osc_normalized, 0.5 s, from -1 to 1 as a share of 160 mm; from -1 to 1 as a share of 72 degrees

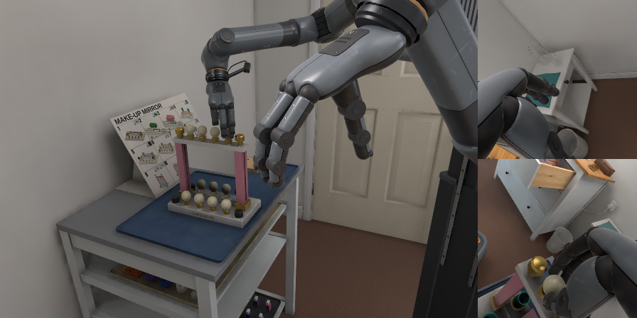R 410 -381 1047, -3 0 -100, 22 98 -1, 21, tips 16 28 123, 25 66 125, 6 65 125, -14 43 57. L 453 202 1199, 0 0 -100, -100 0 0, 96, tips 17 13 122, 29 -106 123, 6 -107 125, -18 -107 121. Camera 627 521 1346, -24 -89 -38, -96 28 -4

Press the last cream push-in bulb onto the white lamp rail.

[0.002, -0.001, 0.016, 0.000, 0.000, 0.000, 0.26, -0.002, -0.083, 0.008, 0.008, 0.067, 0.005, 0.000, 0.058, 0.006, -0.001, -0.004, 0.019, 0.000, -0.001, 0.000, 0.000, 0.000, 0.000, -1.00, 0.000, 0.000, 0.000, 0.000, 0.000, 0.000, 0.000, 0.000, 0.000, 0.000, 0.000, 0.000]
